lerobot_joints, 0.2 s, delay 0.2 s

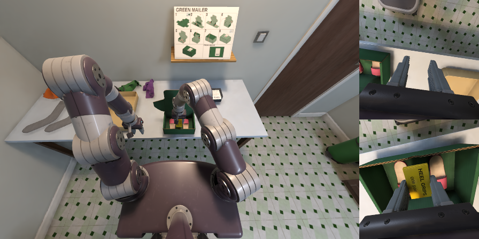R joints -25 64 -6 91 0 31 25, 482 6 888, 0 -1 -100, -1 100 -1, 44. L joints 13 25 5 133 2 16 -15, 346 252 994, 1 -1 -100, 1 100 -1, 40. Torso joints 783. Base. Head 0 57. Camera 13 2 1645, 54 0 -84, 0 -100 0
{"right_j1.pos": -24.8, "right_j2.pos": 64.1, "right_j3.pos": -5.6, "right_j4.pos": 91.1, "right_j5.pos": -0.4, "right_j6.pos": 30.6, "right_j7.pos": 24.6, "right_grip.pos": 47, "left_j1.pos": 12.8, "left_j2.pos": 25.3, "left_j3.pos": 5.3, "left_j4.pos": 133.0, "left_j5.pos": 2.0, "left_j6.pos": 15.7, "left_j7.pos": -15.1, "left_grip.pos": 43, "t1.pos": 782.8, "forward.pos": 0.0, "left.pos": 0.0, "turn_left.pos": 0.0, "pan.pos": 0.1, "tilt.pos": 57.1}

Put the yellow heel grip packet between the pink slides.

{"right_j1.pos": -24.9, "right_j2.pos": 73.8, "right_j3.pos": -3.5, "right_j4.pos": 83.6, "right_j5.pos": -0.6, "right_j6.pos": 25.9, "right_j7.pos": 24.8, "right_grip.pos": 45, "left_j1.pos": 12.8, "left_j2.pos": 25.3, "left_j3.pos": 5.3, "left_j4.pos": 133.1, "left_j5.pos": 2.1, "left_j6.pos": 15.7, "left_j7.pos": -15.2, "left_grip.pos": 43, "t1.pos": 782.9, "forward.pos": 0.0, "left.pos": 0.0, "turn_left.pos": 0.0, "pan.pos": 0.2, "tilt.pos": 57.1}
